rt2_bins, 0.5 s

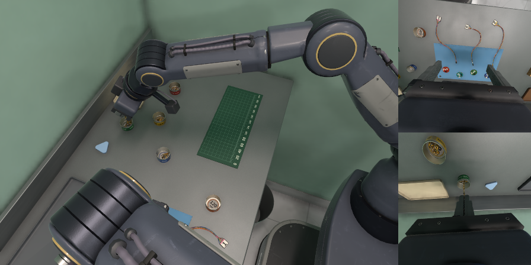R 748 -106 67, 53 5 -85, -9 100 0, 1. L 507 189 153, 0 0 -100, 0 100 0, 110. Camera 402 225 622, 20 -51 -83, -93 -37 0

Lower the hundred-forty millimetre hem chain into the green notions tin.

0 128 128 111 128 128 128 218 128 128 128 128 128 128 0
